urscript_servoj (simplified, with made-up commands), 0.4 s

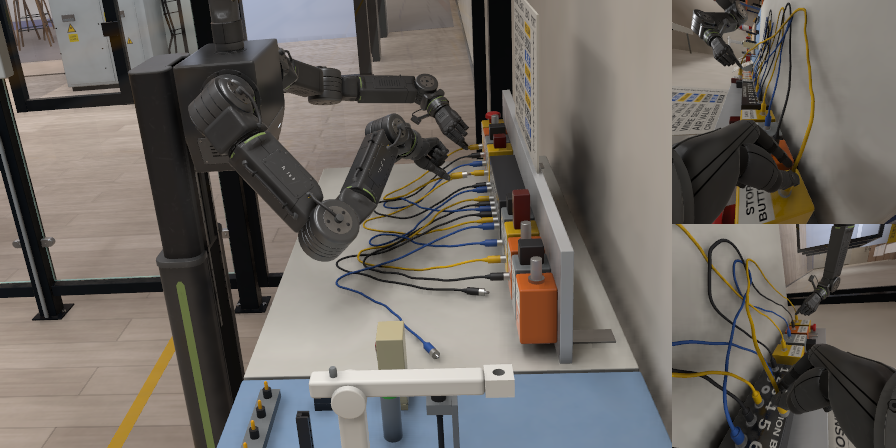R joints 39 22 -56 118 25 -65 -29, 489 45 133, 69 -2 -73, 6 100 3, 0, tips 11 32 105, 14 46 106, 6 37 55, -8 35 49, -18 35 44. L joints 31 62 -29 58 121 -66 -135, 547 481 66, 64 -2 -77, 0 100 -3, 3, tips 13 -27 106, 13 -49 107, 6 -37 58, -8 -34 53, -18 -33 47. Torso joints 779. Base. Camera 486 -1642 721, -14 92 -38, 99 11 -10
right: servoj([0.6728, 0.3797, -0.9841, 2.0663, 0.4296, -1.1387, -0.5146])
right: rq_move(255)
right: set_thumb([0.011, 0.032, 0.105])
right: set_index([0.014, 0.046, 0.106])
right: set_middle([0.006, 0.037, 0.055])
right: set_ring([-0.008, 0.035, 0.049])
right: set_little([-0.018, 0.035, 0.044])
left: servoj([0.5487, 1.0885, -0.5140, 1.0145, 2.1139, -1.1577, -2.3624])
left: rq_move(246)
left: set_thumb([0.013, -0.027, 0.106])
left: set_index([0.013, -0.049, 0.107])
left: set_middle([0.006, -0.037, 0.058])
left: set_ring([-0.008, -0.034, 0.053])
left: set_little([-0.018, -0.033, 0.047])
set_torso([0.779])
set_base([0.000, 0.000, 0.0000])

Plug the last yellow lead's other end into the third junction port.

right: servoj([0.7067, 0.2214, -1.0479, 1.7662, 0.4632, -0.9936, -0.5887])
right: set_thumb([0.013, 0.048, 0.100])
right: set_index([0.016, 0.030, 0.100])
right: set_middle([0.006, 0.038, 0.054])
right: set_ring([-0.008, 0.036, 0.047])
right: set_little([-0.018, 0.035, 0.043])
left: servoj([0.3101, 1.3398, -0.4661, 1.3655, 2.3113, -0.9867, -2.2857])
left: rq_move(192)
left: set_thumb([0.013, -0.017, 0.104])
left: set_index([0.012, -0.062, 0.106])
left: set_middle([0.005, -0.037, 0.062])
left: set_ring([-0.008, -0.034, 0.056])
left: set_little([-0.017, -0.032, 0.049])
set_base([0.000, 0.000, -0.0002])
